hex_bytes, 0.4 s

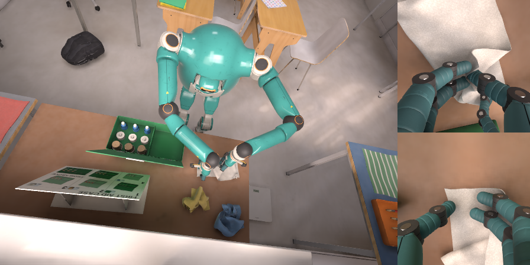R 204 1010 248, -1 100 0, -3 0 100, 22, tips 0 -19 146, 12 25 147, -12 15 146. L 316 966 287, -14 99 0, -44 -6 -90, 0, tips 0 14 144, 12 2 145, -12 2 145. Base. Camera 1028, 17 89 43, 98 -18 0

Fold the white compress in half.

7FF7F680B800800800D9C8007CC7F88008008008007BE805800800800800800800FFF800800800800800800800800800800800800
